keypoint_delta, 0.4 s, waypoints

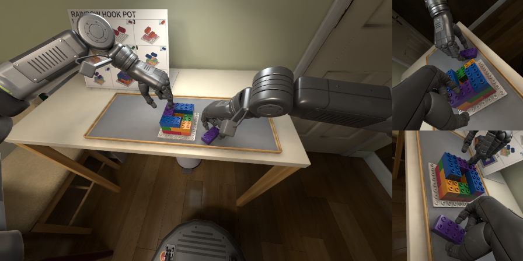R 48 353 267, 0 100 0, -72 0 69, 24, tips 15 20 124, 15 74 125, 6 43 74, -10 40 66, -21 40 59. L -122 299 339, 5 100 0, -99 4 14, 23, tips 14 -20 124, 15 -71 125, 6 -44 74, -10 -40 66, -22 -39 59. Base. Head 6 39. Camera 1202, -2 79 61, 100 3 0

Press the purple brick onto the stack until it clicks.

R499501505495500505508501492t500507500i500492500m500500500r500500500l500500499 L494492504484498498494502497t500500500i500490502m500500500r500500499l500500499 B500500500 E500500
